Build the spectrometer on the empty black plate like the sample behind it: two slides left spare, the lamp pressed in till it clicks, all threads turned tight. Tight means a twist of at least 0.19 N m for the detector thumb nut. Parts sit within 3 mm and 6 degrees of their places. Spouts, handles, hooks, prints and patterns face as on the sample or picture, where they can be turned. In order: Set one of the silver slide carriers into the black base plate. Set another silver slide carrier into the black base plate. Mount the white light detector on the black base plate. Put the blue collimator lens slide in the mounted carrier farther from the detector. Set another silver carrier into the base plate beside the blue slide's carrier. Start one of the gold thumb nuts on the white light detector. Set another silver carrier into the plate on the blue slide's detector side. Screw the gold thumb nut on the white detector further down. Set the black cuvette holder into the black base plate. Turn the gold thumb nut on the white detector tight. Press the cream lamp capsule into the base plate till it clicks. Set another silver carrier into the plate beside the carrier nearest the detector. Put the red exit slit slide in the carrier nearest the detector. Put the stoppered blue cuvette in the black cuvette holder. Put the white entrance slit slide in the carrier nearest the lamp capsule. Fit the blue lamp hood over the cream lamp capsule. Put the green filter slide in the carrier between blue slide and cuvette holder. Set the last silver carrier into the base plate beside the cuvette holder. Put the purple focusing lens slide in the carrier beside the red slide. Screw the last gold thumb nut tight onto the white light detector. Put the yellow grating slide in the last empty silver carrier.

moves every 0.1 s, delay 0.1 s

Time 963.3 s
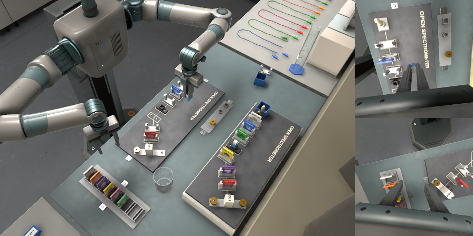C555 R419779400501600501585499553067e340700376 L503787478501600500579499438013e544730553

R453523469500482501500 L437501496
R455532471500482501500 L440508497
R461534474499483501500 L445514497
R471527482499486501500 L459516499
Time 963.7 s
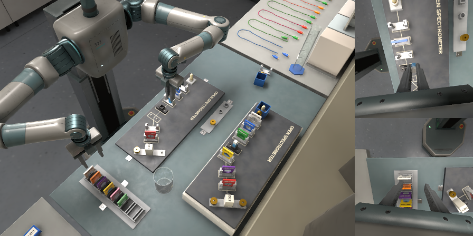C555 R403787388500600501571499570067e320714380 L482788476501600500579499438013e540731538

R482517490499489500500 L474513500
R492508496499493500500 L488508501
L495504501
hold
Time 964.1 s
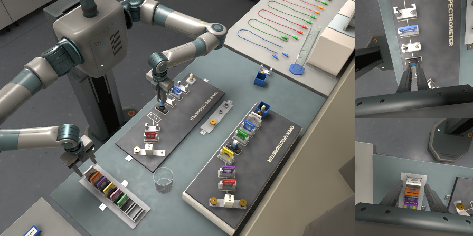C555 R397793384500600501562499578067e312721384 L473793475500600500579500438013e537735530

hold
hold
hold
L500499502
hold
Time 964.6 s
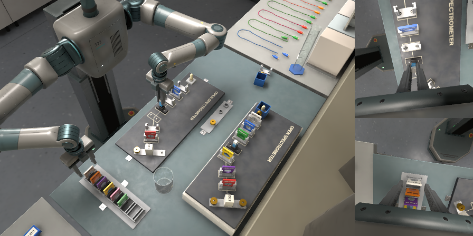C555 R396794384500600500562500579067e312721384 L473793475500600500579500438013e536735530

R501498503 L501500503
L501500503
hold
hold
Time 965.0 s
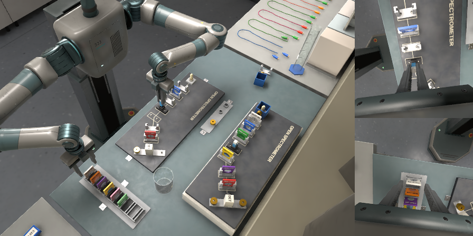C555 R397793384500600500562500579067e312721384 L473793475500600500579500438013e537735530

hold
R500504501 L500501501
R500509501 L501503501500501500500
R500515501 L501505501
R500518501 L500505501
